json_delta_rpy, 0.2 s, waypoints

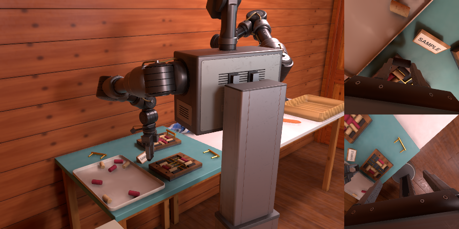R 380 -181 352, 0 0 -100, -27 -96 0, 110. L 485 151 76, 0 0 -100, 75 -66 0, 47. Base. Camera -851 641 766, 86 -40 -32, -43 -90 -1

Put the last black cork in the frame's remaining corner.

{"right": {"position": {"x": -0.2, "y": 0.1, "z": 0.5}}, "left": {"position": {"x": 3.2, "y": -58.3, "z": 0.8}, "rotation": {"roll": 0.0, "pitch": 0.0, "yaw": -17.5}, "grip": 0.34}}
